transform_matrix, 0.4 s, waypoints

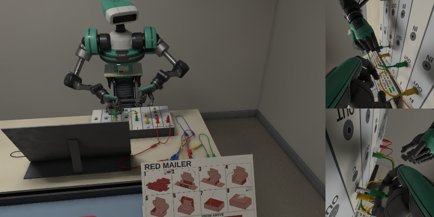R 606 -53 110, 89 2 -46, 1 100 6, 3, tips 18 33 107, 19 57 108, 7 45 63, -10 43 56, -22 42 51. L 606 111 152, 75 -13 -65, 17 98 0, 14, tips 17 -27 107, 17 -68 108, 6 -44 75, -10 -41 66, -21 -39 60. Base. Camera 2044 24 924, -87 12 -48, 13 99 0
right matrix: -0.463 0.005 0.886 0.606 0.059 0.998 0.025 -0.053 -0.884 0.064 -0.463 0.110; gripper: 0.003; thumb: 0.018 0.033 0.107; index: 0.019 0.057 0.108; middle: 0.007 0.045 0.063; ring: -0.010 0.043 0.056; little: -0.022 0.042 0.051
left matrix: -0.641 0.173 0.748 0.606 0.110 0.985 -0.134 0.111 -0.760 -0.004 -0.650 0.152; gripper: 0.014; thumb: 0.017 -0.027 0.107; index: 0.017 -0.068 0.108; middle: 0.006 -0.044 0.075; ring: -0.010 -0.041 0.066; little: -0.021 -0.039 0.060
base: 0.000 0.000 0.000

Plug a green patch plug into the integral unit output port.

right matrix: -0.464 0.005 0.886 0.605 0.060 0.998 0.026 -0.053 -0.884 0.065 -0.463 0.102; gripper: 0.000; thumb: 0.017 0.038 0.105; index: 0.019 0.051 0.105; middle: 0.007 0.044 0.063; little: -0.021 0.042 0.051
left matrix: -0.641 0.173 0.748 0.605 0.110 0.985 -0.134 0.111 -0.760 -0.003 -0.650 0.152; thumb: 0.017 -0.026 0.107; index: 0.017 -0.068 0.107
